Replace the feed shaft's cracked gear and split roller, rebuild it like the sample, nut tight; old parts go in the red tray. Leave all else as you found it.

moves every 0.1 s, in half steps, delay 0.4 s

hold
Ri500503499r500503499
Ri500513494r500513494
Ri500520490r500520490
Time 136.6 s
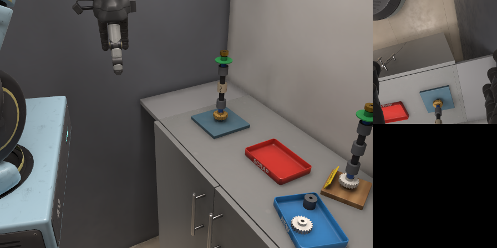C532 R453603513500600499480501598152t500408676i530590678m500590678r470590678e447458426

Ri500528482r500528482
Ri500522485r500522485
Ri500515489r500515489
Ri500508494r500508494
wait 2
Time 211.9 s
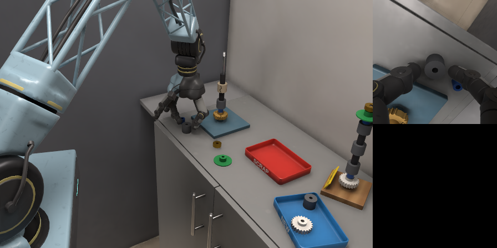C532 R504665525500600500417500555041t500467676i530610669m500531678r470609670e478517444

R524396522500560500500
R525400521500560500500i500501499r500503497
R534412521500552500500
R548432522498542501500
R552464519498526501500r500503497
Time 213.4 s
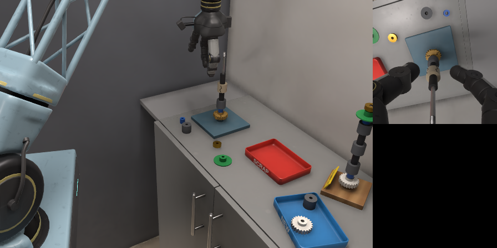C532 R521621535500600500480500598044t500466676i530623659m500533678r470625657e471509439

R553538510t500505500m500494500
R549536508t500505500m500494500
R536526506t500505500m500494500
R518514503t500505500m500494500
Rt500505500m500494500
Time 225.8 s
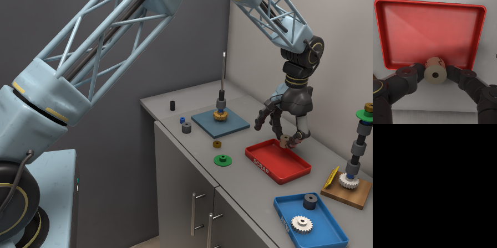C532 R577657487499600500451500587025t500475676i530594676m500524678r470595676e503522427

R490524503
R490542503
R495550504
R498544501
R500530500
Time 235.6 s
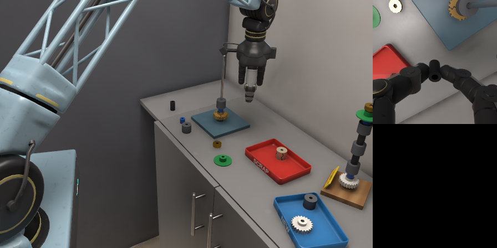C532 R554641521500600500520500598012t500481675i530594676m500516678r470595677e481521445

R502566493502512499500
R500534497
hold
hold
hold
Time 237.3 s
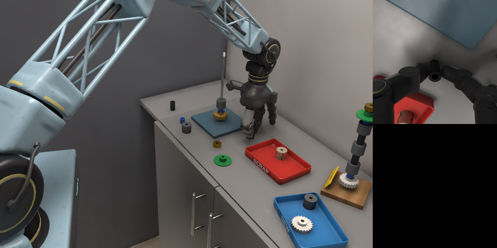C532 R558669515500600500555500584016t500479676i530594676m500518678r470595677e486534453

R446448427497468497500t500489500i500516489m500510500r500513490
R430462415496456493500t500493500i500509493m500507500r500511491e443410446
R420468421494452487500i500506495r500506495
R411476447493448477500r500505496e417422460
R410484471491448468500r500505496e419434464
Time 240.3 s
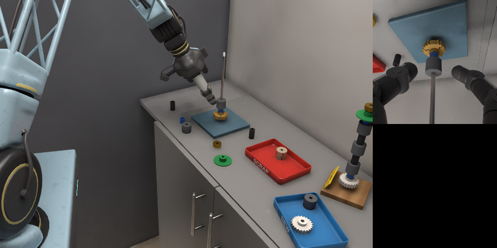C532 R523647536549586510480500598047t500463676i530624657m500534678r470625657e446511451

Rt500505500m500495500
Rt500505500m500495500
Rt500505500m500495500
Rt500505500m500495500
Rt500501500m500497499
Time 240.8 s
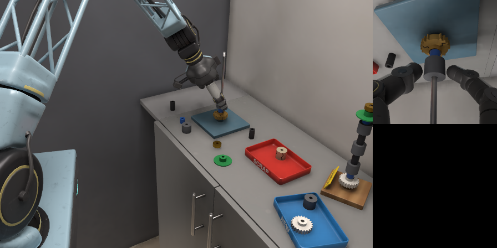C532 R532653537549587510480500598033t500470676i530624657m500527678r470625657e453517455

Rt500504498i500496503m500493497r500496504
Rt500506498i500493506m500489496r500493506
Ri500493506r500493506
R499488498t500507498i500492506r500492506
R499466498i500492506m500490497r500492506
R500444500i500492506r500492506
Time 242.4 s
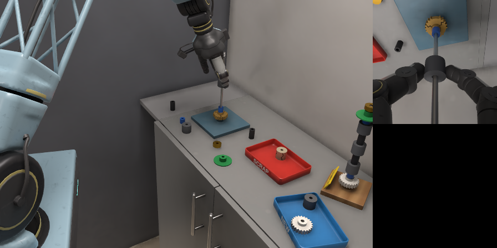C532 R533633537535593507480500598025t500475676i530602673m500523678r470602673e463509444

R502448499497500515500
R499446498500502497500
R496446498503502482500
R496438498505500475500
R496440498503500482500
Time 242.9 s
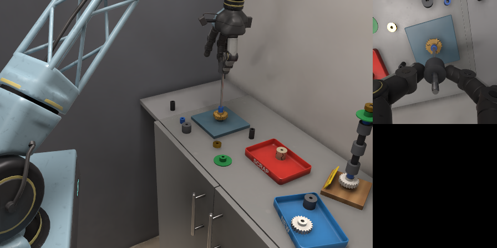C532 R534619538488599498479500598025t500475676i530598675m500523678r470598675e483520444

R499444498501500492500
R519460497499496498500
R539482493500492500500
R559522489500486500500
R568554484500482500500
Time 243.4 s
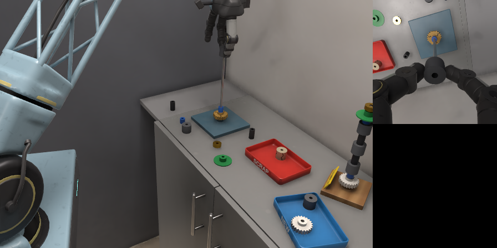C532 R533605537499600500480500598025t500475676i530597676m500523678r470598676e476512440

R565580481500480500500
R557592483500482500500
R547598484500484500500
R541600486502486499500
R541602484
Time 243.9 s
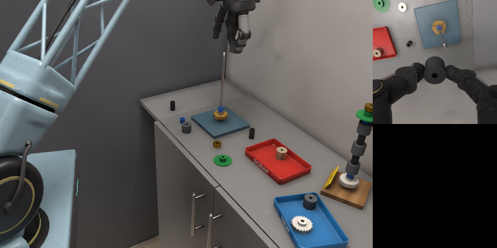C532 R543604536500600500471500596025t500475676i530597676m500523678r470598676e481515440

R541600484
R547598484500506500500e530548517
R551596483500514500500
R554594483500524500500
R554594483500530497500
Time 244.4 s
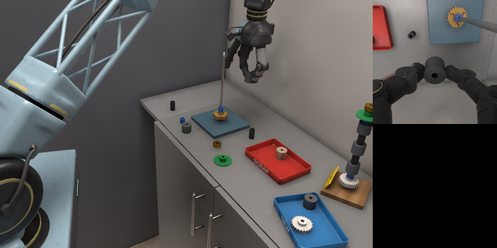C532 R555626532499600500460500591025t500475676i530597676m500523678r470598676e491525442

R542594488502524499500
R522592492502516499500
R510574494
R504550499
R500522500
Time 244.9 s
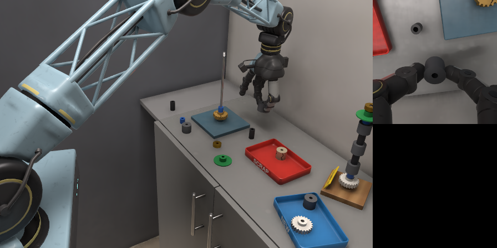C532 R567651528499600500470500595025t500475676i530597676m500523678r470598676e500540446

hold
hold
hold
hold
R500500500t500503499m500494498
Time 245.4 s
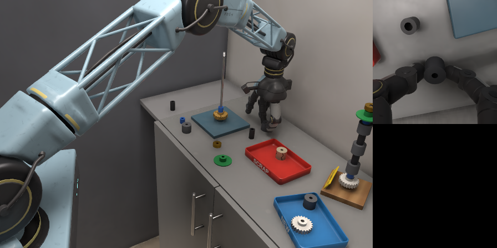C532 R571669527500600500480500598025t500475676i530597676m500523678r470598676e504549448

R500500500t500501500m500499500
Rt500499500m500501500
hold
Rt500499500m500501500
Rt500499500
R502486499t500495500m500504500
R500468500t500492500i500513492m500508500r500513492
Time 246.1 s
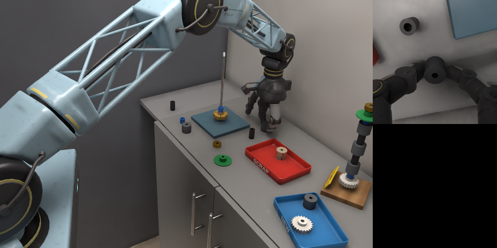C532 R571670527500600500480500598028t500474676i530597676m500525678r470598676e503549448

R497436503500500497500i500517490m500507500r500520487
R491410505500498494500i500516490r500520487
R482390513503496485500i500516489r500515489
R474386519505494478500i500512491r500510492
R465386527506492474500i500509492
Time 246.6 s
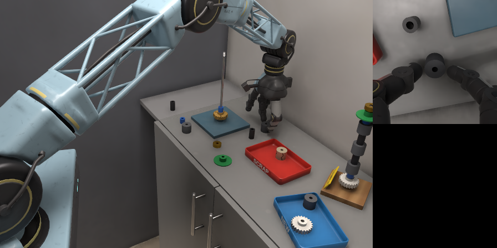C532 R572666527500600500480500598038t500469676i530602673m500530678r470603673e503547448

R464388528505490472500r500504497
R465388527505490472500i500503497
R462388527507492471500e412426488
R455390525508496472500e406430488
R444396524506500474500
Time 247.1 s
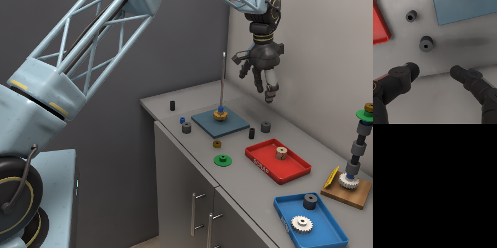C532 R567642531514599504476499597044t500465676i530622660m500532678r470623659e491528445

R430406520506508476500
R416420516505514478500
R397446506503524485500
R388474498501534492500
R387510491499538498500
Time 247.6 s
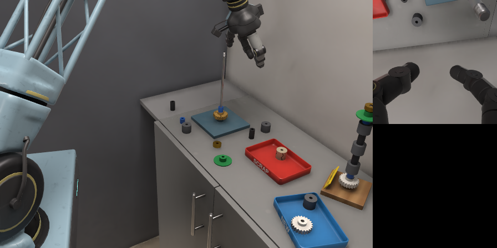C532 R556612538538592512471500596044t500465676i530625656m500533678r470625657e469510441

R393534488498534501500
R406564485497522503500
R422586485
R444604487497496500500
R460612490499486498500
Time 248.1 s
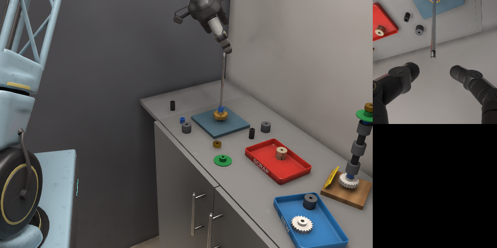C532 R530604538548587503495499600044t500465676i530625656m500533678r470624657e446501441

R473618489500480497500
R481618490502476499500
R496608493502476499500e496532532
R513592497500480500500
R531560503500486500500
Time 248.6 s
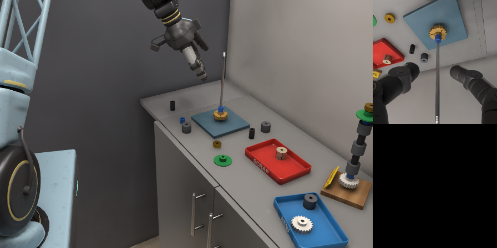C532 R515627535549587502496500600044t500465676i530625656m500533678r470624657e437504446

R541530505
R532508504
R513502502
hold
hold
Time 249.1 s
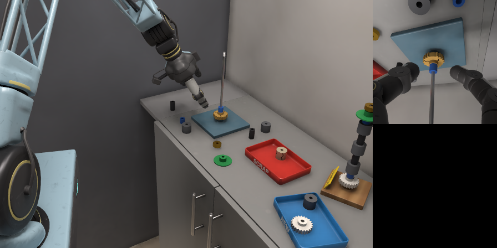C532 R517649534549587509480501598044t500465676i530625656m500533678r470624657e437512453

hold
R513508502t500504500m500496500
R527518504t500505500m500494500
R545532507t500505500
R555538509t500505500m500494500
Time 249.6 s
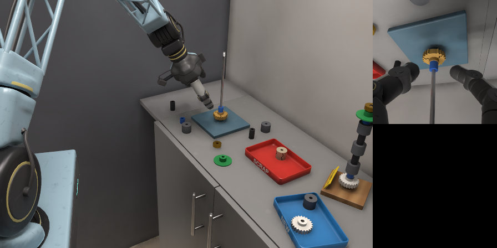C532 R520650535549587510480500598044t500465676i530625656m500533678r470624657e440513454

R551534507502500499500t500505500m500494500
R536526506t500505500m500494500
R517512504t500505500m500494500
Rt500505500m500494500
Rt500505500m500494500
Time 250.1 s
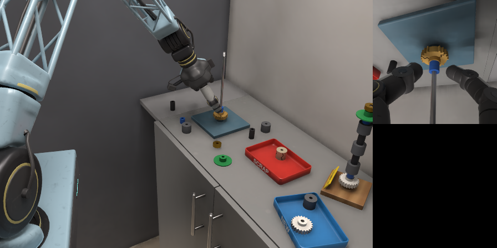C532 R529656537549587509480500598032t500471676i530625656m500526678r470624657e445518458

Rt500505500m500494500
Rt500505500m500494500
Rt500505500m500499500
Rt500502499i500499501m500495498
Rt500504498i500495504m500491496r500497502
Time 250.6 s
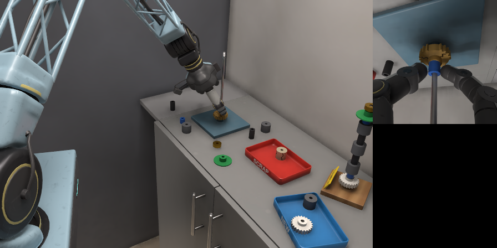C532 R532659537549587510480500598017t500478676i530625656m500517679r470624657e448522460

Rt500506497i500493506m500487494r500493506
Ri500493506m500488495r500492507
Ri500492506m500488496r500492506
R500486497t500506498i500492506r500492506
R500462497i500492506r500492506
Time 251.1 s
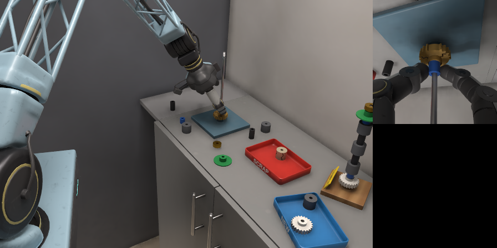C532 R532659537549587510480500598013t500480676i530623659m500516678r470622659e448521460

R500440497i500492505r500492505
R500428497i500492505r500492505
R502426499i500492505r500496502
R502424499i500492505r500495503
R502430499498500510500i500492504m500488495r500495503e518468466
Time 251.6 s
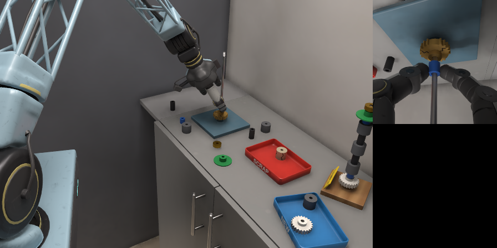C532 R532655537549586510480500598012t500480676i530611667m500516679r470612668e448520458

R507438499494500526500e550480466
R510446499491500542500e570494472
R513448500489500552500i500496501e580512482
R511446501489500559500e589530493
R511446501489500562500
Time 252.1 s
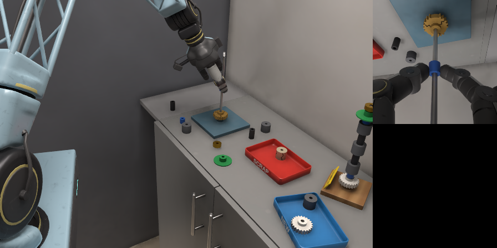C532 R532637537546588510480500598012t500481676i530599674m500516679r470602673e449511450

R511448501489500562500
R508446501490500550500
R504444499
R499442498500500503500e510490487
R495436497504500481500e468452475
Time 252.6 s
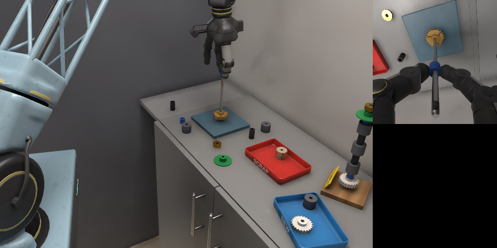C532 R533625537508600502480500598012t500481676i530594676m500516679r470601674e468514446

R495436497506500474500e448442473
R495438497504500481500e458456481
R492450499
R478476508499502498500
R457508518500504500500
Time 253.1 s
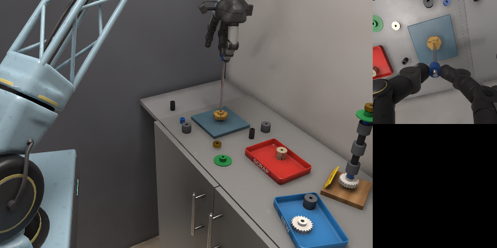C532 R534610538494600499479500598012t500481676i530594676m500516678r470601674e477517444

R441542529500510500500
R440566535500518500500
R450586537498524501500
R461596538500528500500
R474600535500532500500
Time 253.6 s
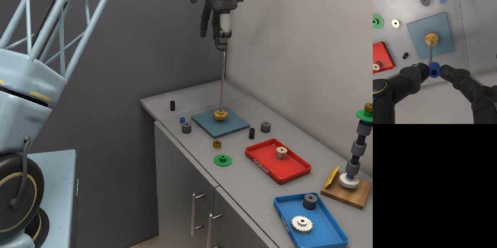C532 R528604540500600501481499598012t500481676i530594676m500516678r470601674e470510442

R474598538500534500500
R475598539501536502500
R474598543503538500500
R469594544502542499500e477560553
R463590549502544499500e473564554
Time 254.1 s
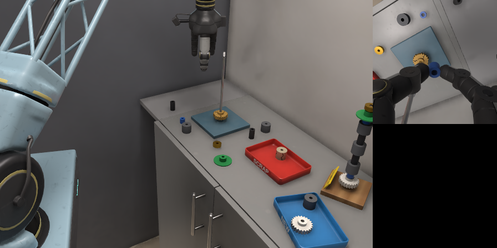C532 R518623548500600500502500600012t500481676i530594676m500516678r470601674e465518451

R460588552502544499500e473568552
R468588546503540500500e481568545
R477592532501528502500
R489584518500516500500
R497564505
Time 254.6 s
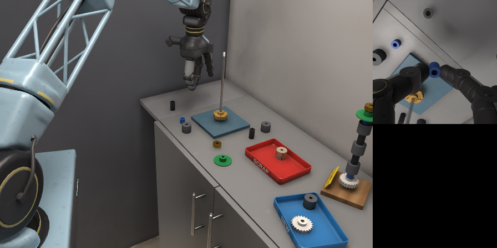C532 R509650560500600499539501592012t500481676i530594676m500516678r470601674e461533464

R497538500
hold
hold
R500498500
hold
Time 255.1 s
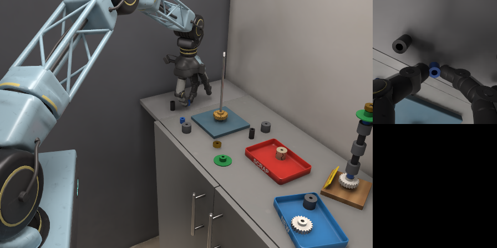C532 R505669566500600499555501583012t500481676i530594676m500516678r470601674e459548473

Rt500505498m500489496
Rt500502499m500495498
R500500500t500499500m500501500
hold
Rt500499500m500501500
Rt500499500m500501500
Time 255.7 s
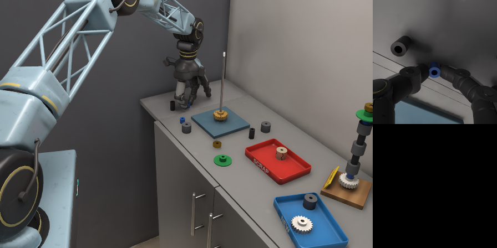C532 R505671566500600499555500584012t500481676i530594676m500516678r470601674e459549473

Rt500497500i500504498m500503500r500503498
R500488500t500494500i500510495m500507500r500508495
R502472499t500491500i500516492m500509499r500514491
R501448492500494497500t500489500i500521488m500511499r500515490
R502434480496488493500t500488500m500511500r500514490
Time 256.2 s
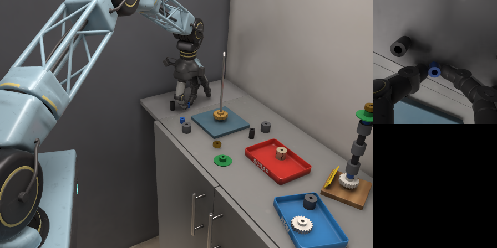C532 R505671566500600500555500584016t500479676i530594676m500518679r470601674e459549473

R505440454492468481500t500487500i500513491m500512500r500511491
R509464424486448468500t500487500i500509493m500512500
R512484406484436459500t500489500m500511500r500505496
R512492403488434455500t500493500i500503497
R519494405492436454500
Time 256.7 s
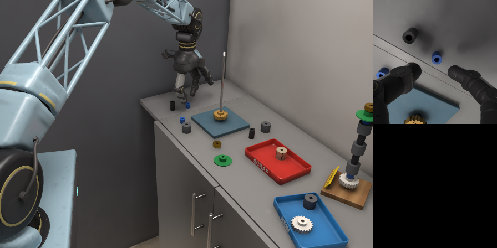C532 R506660564504600499550499587041t500466676i530617664m500531678r470618663e458543471

R530496409497440456500
R543496430499452464500i500503497
R551498462499472480500
R545500488499488490500
hold
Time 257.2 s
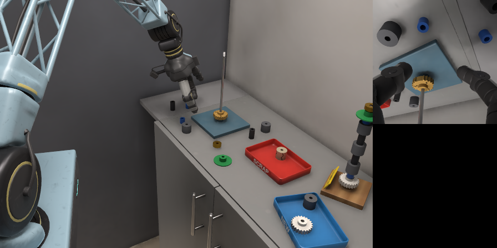C532 R510657544535594500503498600065t500455676i530623659m500543678r470625657e441523462

hold
hold
R502500499i500504496
hold
hold
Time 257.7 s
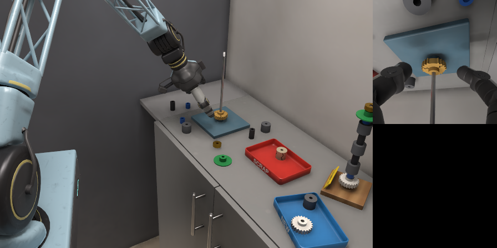C532 R520656535549587510479500598066t500454676i530622660m500543678r470625657e435518459

R513508502t500504500i500503497m500496500
R528518505t500505500m500495500e517518514
R546532508t500505500m500495500e531530521
R553538507t500505500m500495500e538536523
R548536507t500505500m500495500e537534519
R536526506t500505500m500495500e527524514
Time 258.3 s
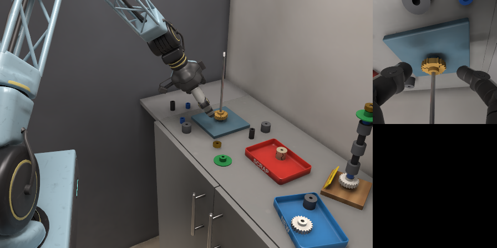C532 R521657535549586510480500598063t500455676i530621660m500542678r470625657e435519459

R518512503t500505500m500495500e514512507
R506504500t500505500m500495500e504504502
Rt500505500m500495500
Rt500502499m500497499
Rt500504499i500502498m500493498r500498502
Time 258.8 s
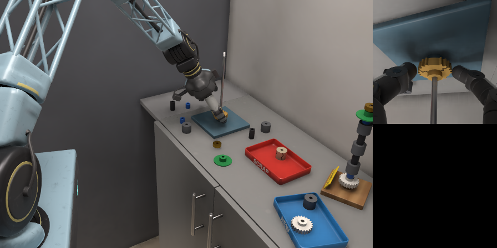C532 R532665537549587510480500598049t500462676i530621660m500535678r470625657e443526464

Rt500507498i500498502m500488497r500493506
Rt500508498i500494505m500488497
R500486500t500509498i500492506m500487497r500492507
R502464499i500492506r500492506
R502440499i500493505r500492506
R500430497i500494504r500492506
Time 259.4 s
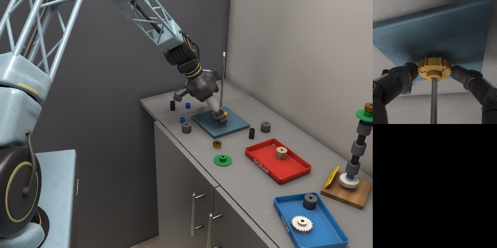C532 R532665537549586510480500598044t500465676i530620661m500532678r470623659e444527465

R499428498r500492505
R500426500
R500426500i500497502r500498501
R500426500i500497502r500496502
R503432500496500511500e520468468
